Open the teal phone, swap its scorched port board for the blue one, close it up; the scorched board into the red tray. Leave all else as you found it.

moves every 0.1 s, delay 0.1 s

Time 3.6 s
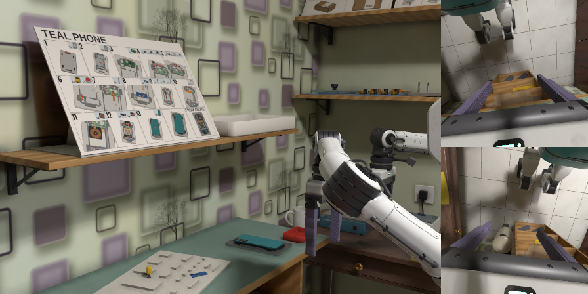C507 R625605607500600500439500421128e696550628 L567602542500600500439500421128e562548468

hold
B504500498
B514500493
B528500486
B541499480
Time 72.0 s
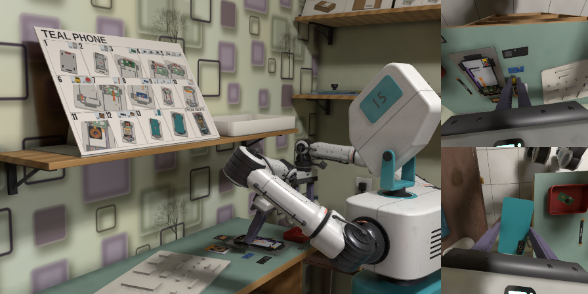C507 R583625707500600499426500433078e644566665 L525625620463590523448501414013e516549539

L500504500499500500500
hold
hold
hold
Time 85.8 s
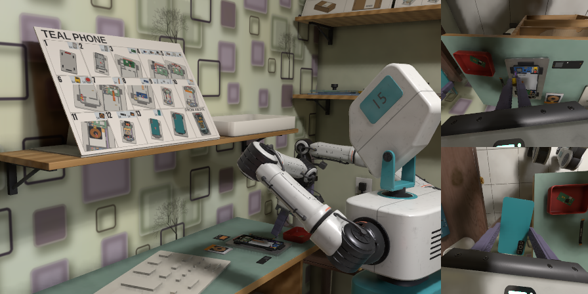C507 R583625707500600500426500433078e644566665 L549624644473588539451522416013e525549555

L484501544490500507500
L484505543491500507500
L488508535493500506500
L491509525496501505500
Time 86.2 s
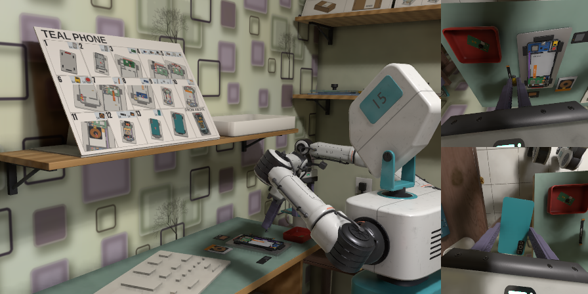C507 R583625707500600500426500433078e644566665 L542625662466591524450504414013e538556573

L494508513498501503500
L497506504
L499504501
L500502500
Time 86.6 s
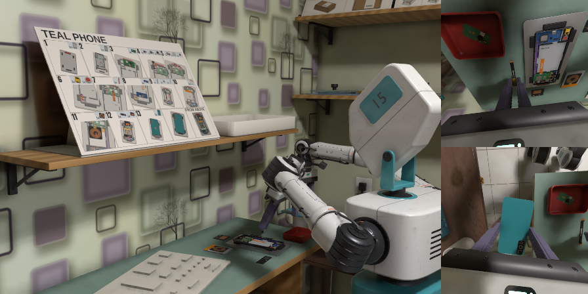C507 R583625707500600500426500433078e644566665 L540628667463590522449500414013e544562580

hold
hold
hold
L500503500501500501500
L500507501
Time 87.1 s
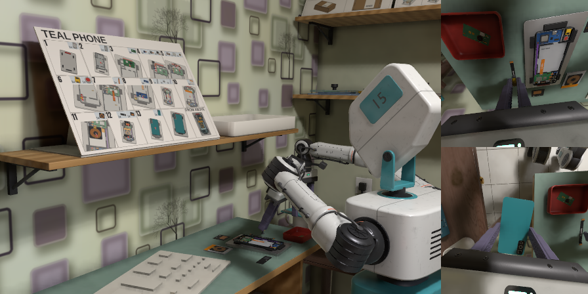C507 R583625707500600499426500433078e644566665 L540628667463590522449500414013e544562580

L499509501
L500508500
hold
L500502500
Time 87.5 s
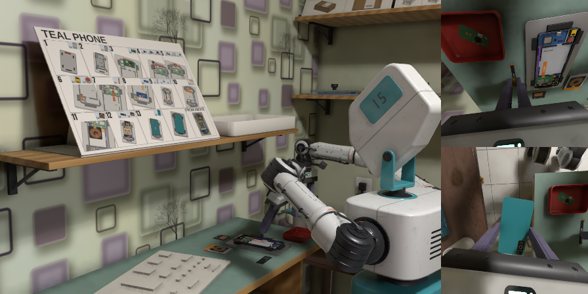C507 R583625707500600500426500433078e644566665 L540631667462590523449500414013e543563581

hold
hold
L500496500
L499490499
L498486490
